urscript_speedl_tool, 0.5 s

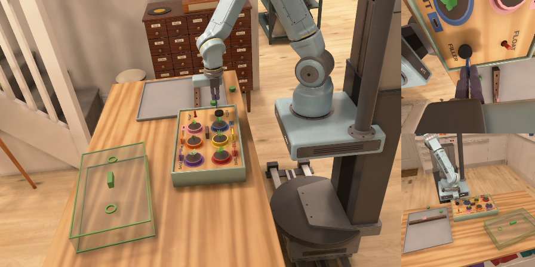R -15 634 1139, 0 100 0, -100 0 -1, 4. Base. Camera 760, -6 57 82, 99 11 0

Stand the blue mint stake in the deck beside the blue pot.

speedl(in_tool([0.137, -0.087, 0.020, 0.00, -0.01, 0.03]), a=5)
rq_move(255)
set_base([0.000, 0.000, 0.000])
